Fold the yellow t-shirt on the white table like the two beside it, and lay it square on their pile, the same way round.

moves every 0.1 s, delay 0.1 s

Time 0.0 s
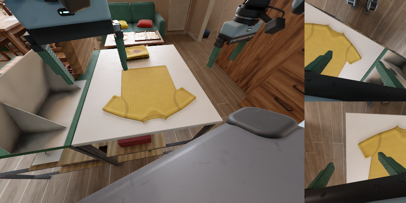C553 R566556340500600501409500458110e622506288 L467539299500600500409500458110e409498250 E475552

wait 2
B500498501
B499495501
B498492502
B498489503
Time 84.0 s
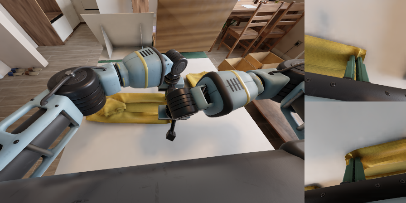C555 R518610305500595531400500500002e594549299 L518611333501600500600499500006e454550291 E494554

hold
hold
hold
hold
hold
hold
L500504500
hold
L499503500
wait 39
R499500500 L499500500500500501500
R498495500 L499495500
R497489501500499498500 L498488500500500499500
R496484500500499496500 L496483500500500496500
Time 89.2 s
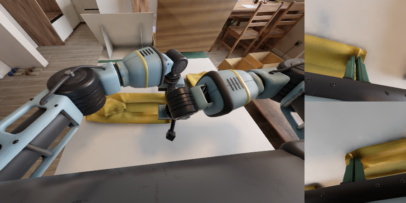C555 R518609304500595531400500500002e593549299 L518611333500600500600500500005e454549291 E494554

R494481500500500495500 L494481500500500495500
R494481500500500495500 L494481500500500496500
R497488500 L496488501500500498500
hold
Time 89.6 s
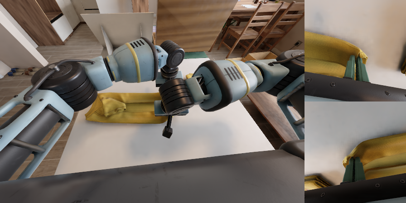C555 R516601304506595531400507499002e588544302 L516602333506600500600494500005e448546292 E494554

hold
hold
hold
hold
R495488501500500498500 L496488499500500497500
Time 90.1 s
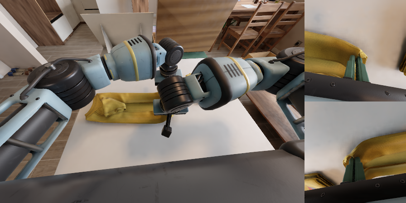C555 R515600304507595531400507499002e587544302 L516602333506600500600494500005e447546293 E494554

R490477501500501497500e484482505 L492476499500500495500
R486474500500501496500 L486473500500500495500e478487502
R485476500500500495500e475475504 L484476500500500495500e476488501
R483477501500500495500e472469502 L483478500500500495500
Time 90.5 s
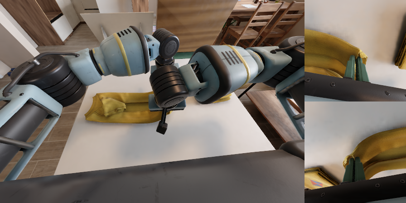C555 R513593304510595531401510500002e581537303 L513595333511599500599489500005e440542293 E494554

R482480500500500495500e472475502 L482480500499500496500
R481482501500500496500e472477499 L481481501499500496500
R482485503500500496500e474476497 L481486502500500496500
R483487504500500496500 L484487504500500496500
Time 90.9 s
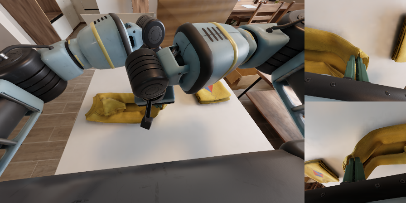C555 R504584305518594531402518500002e569526304 L504585333518598500598482500005e430539293 E494554

R487492503 L487493503
R493495503 L493495503500500499500
R499499501501500500500
hold
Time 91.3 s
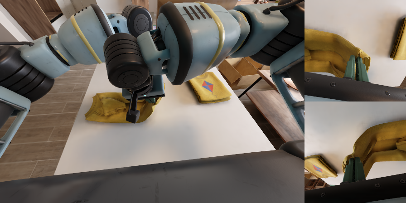C555 R498579306521593530402522500002e563521303 L499580334522597500597478500005e424538292 E494554

hold
hold
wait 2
B500501500
B500506500
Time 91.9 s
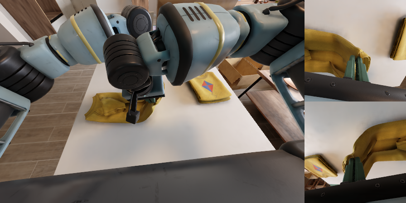C555 R498579306521593531402522500002e562521303 L499580334523597500597477501005e424538292 E494554

B500514500
B500520500
B500523500
R499500500 B500520500
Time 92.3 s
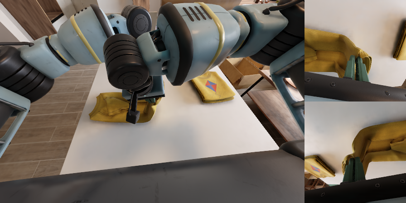C555 R498579306521593531402522500002e562521303 L499580334522597500597478501005e423538292 E494554

B500512500
hold
B500500500
B500500500
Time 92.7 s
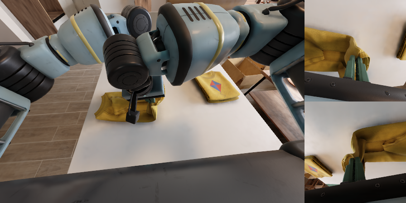C555 R498579306521593531402522500002e562521303 L499580334523597500597477500005e424538292 E494554

B500502500
B500504500
B500505500
B500506500
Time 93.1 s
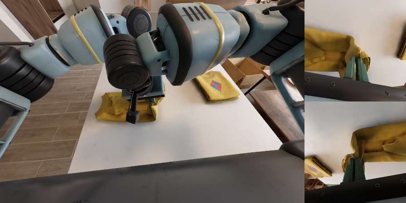C555 R498579306521593531402522500002e563521303 L499580334523597500597477501005e424538292 E494554

B500506500
B500507500
B500507500
B500508500
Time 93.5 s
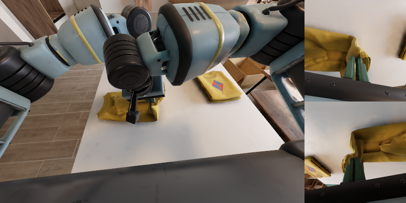C555 R498579306521593531402522500002e563521303 L499580334522597500597478501005e424538292 E494554

B500509500
B500509500
B500509500
B500510500
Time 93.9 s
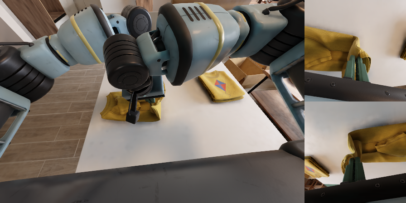C555 R498579306521593531402522500002e562521303 L499580334523597500597477501005e424538292 E494554

B500510499
B500511499
B500511500
B500510500
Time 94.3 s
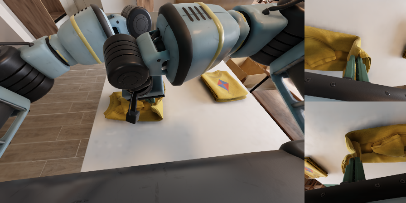C555 R498579306521593531402522500002e563521303 L499580334522597500597478501005e424538292 E494554

B500510500
B500511500
B500510500
B500510500
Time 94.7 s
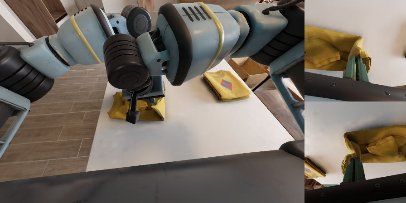C555 R498579306521593531402522500002e563521303 L499580334523597500597477501005e424538292 E494554

B500510500
B500509500
B500508500
B500508500
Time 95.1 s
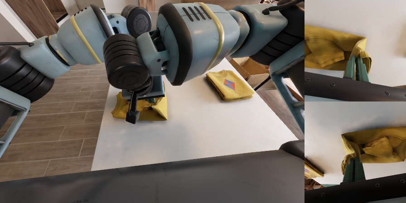C555 R498579306521593531402522500002e562521303 L499580334523597500597477501005e424538292 E494554

B500508500
B500507500
B500506500
B500505500
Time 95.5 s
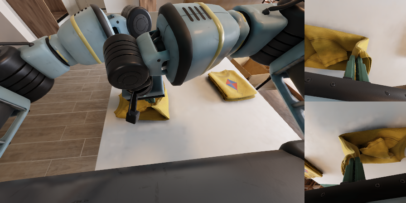C555 R498579306521593531402522500002e562521303 L499580334523597500597477501005e424538292 E494554

B500504500
B500503500
B500502500
B500502500
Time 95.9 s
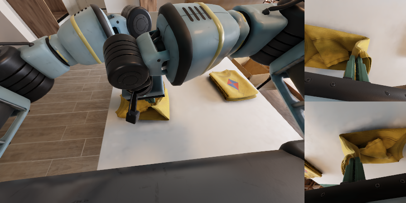C555 R498579306521593531402522500002e562521303 L499580334523597500597477501005e424538292 E494554

hold
hold
hold
hold
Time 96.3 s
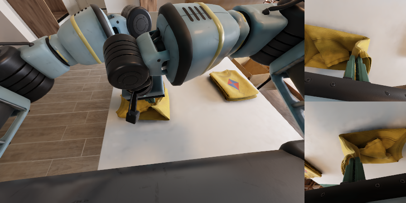C555 R498579306521593531402522500002e562521303 L499580334523597500597477501005e424538292 E494554

hold
hold
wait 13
Re499493498
Re498486496
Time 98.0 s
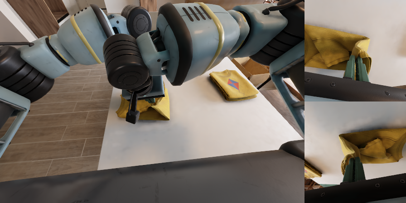C555 R498579306521593531402522500002e562521303 L499580334523597500597477501005e424538292 E494554

Re498483495
R498497500e498484495 L498497500499500499500
R494491501e494486495 L493491502498501497500
R488487502 L487487503497501496500
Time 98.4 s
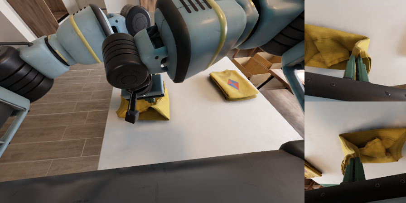C555 R498578306521593531402522500002e561514301 L498579334524597499597476501005e423538292 E494554

R481488503 L481487504496501494500
R478493504500499499500 L477493504495501493500
R475500504500499498500 L475501504495502493500
R474508503500500498500 L475508503496502493500
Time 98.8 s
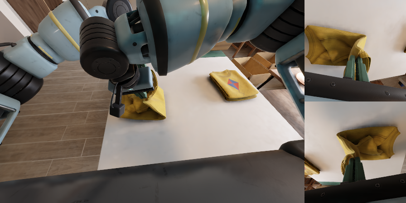C555 R489573307522593531403523500002e555512300 L489575336532594492595468501005e417539291 E494554

R474515501500500498500 L474515504496501492500
R474520501500500498500 L474520505496502491500
R476524501500500498500 L476524504496502491500e482518492
R479527501501500498500 L479527503496502491500
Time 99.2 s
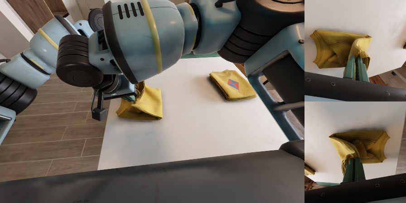C555 R478581308525592530404527500002e541516299 L478582338544589486590456500005e408547288 E494554

R483529500501499498500 L483528503498501491500
R486529499500499498500e483529500 L487529502500500492500
R490526500500500498500 L490526502500499493500
R494520500e493528501 L493521502500500494500
